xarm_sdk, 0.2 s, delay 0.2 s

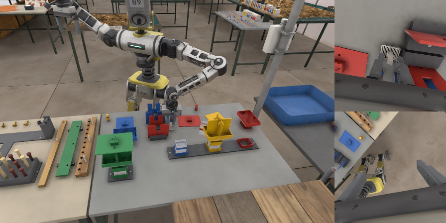R 301 -300 1317, 0 0 -100, 0 -100 0, 110. L 295 314 857, 0 -1 -100, 47 -88 1, 27. Base. Camera 1152 621 1651, -74 -29 -61, -38 92 3
right.set_servo_cartesian([301.0, -300.0, 1316.8, -180.0, -0.1, -0.1])
right.set_gripper_position(850)
left.set_servo_cartesian([295.0, 314.3, 856.8, 179.7, 0.3, 28.1])
left.set_gripper_position(210)
base.move(0.0, 0.0, 0.0)

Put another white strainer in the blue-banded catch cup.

left.set_servo_cartesian([294.6, 313.9, 857.1, 179.9, -0.1, 28.1])
left.set_gripper_position(110)
base.move(-0.2, 0.0, 0.0)
